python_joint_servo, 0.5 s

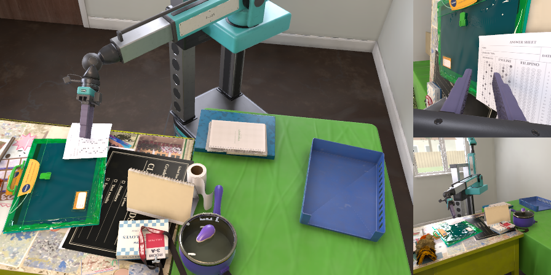R joints 93 84 207 46 -56 22, 167 -862 65, 57 -52 -64, -47 43 -77, 38. Torso joints 557. Camera 1257 -1191 1174, -53 44 -72, 62 79 2
arm.servo_j([1.620, 1.459, 0.207, 0.798, -0.973, 0.393])
arm.gripper.move(0.038)
torso.move(0.557)

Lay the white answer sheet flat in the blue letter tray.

arm.servo_j([1.822, 1.338, 0.157, 1.247, -1.071, -0.071])
arm.gripper.move(0.044)
